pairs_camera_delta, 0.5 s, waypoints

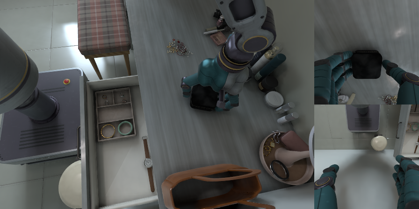R -584 216 251, -5 38 92, 98 -15 11, 202, tips 0 -119 232, 37 116 235, 0 116 235, -37 116 235. L 194 -33 711, -6 38 92, -98 -19 1, 107, tips 0 72 232, 37 -63 235, 0 -63 235, -37 -63 235. Camera 1434, 5 -38 -92

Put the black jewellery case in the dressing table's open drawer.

R: position x=-1 y=+0 z=+0 rotation rx=+0.0 ry=+0.1 rz=+0.0 | L: position x=+0 y=+3 z=+6 rotation rx=-0.2 ry=+0.5 rz=-0.2 grip=-24 thumb thumb_x=+0 thumb_y=-10 thumb_z=+0 index index_x=+0 index_y=+8 index_z=+0 middle middle_x=+0 middle_y=+9 middle_z=-1 ring ring_x=+0 ring_y=+9 ring_z=+0
